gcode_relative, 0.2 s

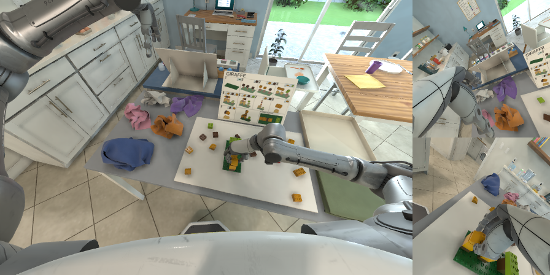R 445 -162 99, 0 0 -100, 26 97 0, 26, tips 15 29 134, 25 71 135, 6 71 135, -11 47 60. L 688 140 515, 0 0 -100, -100 0 0, 104, tips 9 10 133, 25 -112 135, 6 -113 135, -11 -113 131. Base. Camera 129 -5 725, 59 -4 -81, -6 -100 0

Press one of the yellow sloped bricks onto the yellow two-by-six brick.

T1 G91 G1 X0.4 Y0.1 Z-0.9 A0.0 B0.0 C0.0 S10.8
T1 M100 (thumb) 0.0 3.1 -1.5
T1 M100 (index) -0.1 -1.0 -0.2
T1 M100 (middle) 0.6 -1.7 -1.1
